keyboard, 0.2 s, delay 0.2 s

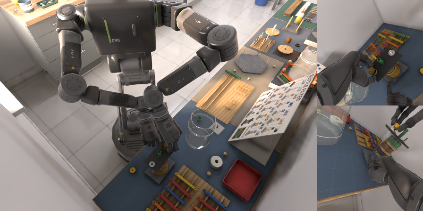R -35 882 431, 7 98 -19, 30 -20 -93, 0, tips 32 78 95, 28 110 122, 6 40 64, -10 37 59, -22 37 54. L 21 722 353, 1 100 0, -58 1 81, 27, tips 14 -25 124, 24 -68 125, 6 -68 125, -9 -41 60, -21 -40 54. Base. Camera 893, -1 79 61, 100 2 0

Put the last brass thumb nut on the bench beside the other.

R> index 0 -1 -1 L> x7 thumb 1 -2 1 index 0 4 1 middle 0 4 1 ring -1 -1 4 little 0 -1 3
